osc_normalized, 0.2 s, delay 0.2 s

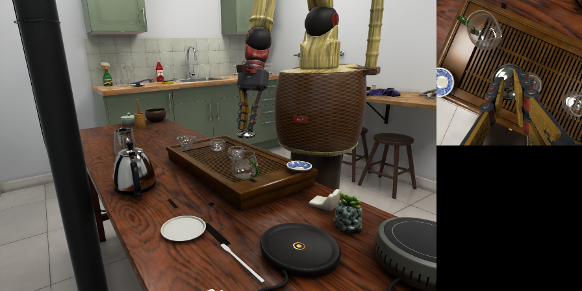R 521 -47 927, 32 3 -95, 9 -100 0, 15. Base. Camera 1308 469 1144, -74 -60 -29, -62 78 -4

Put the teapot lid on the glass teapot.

[0.069, -0.292, 0.009, 0.004, -0.010, -0.229, 0.86, 0.000, 0.000, 0.000]
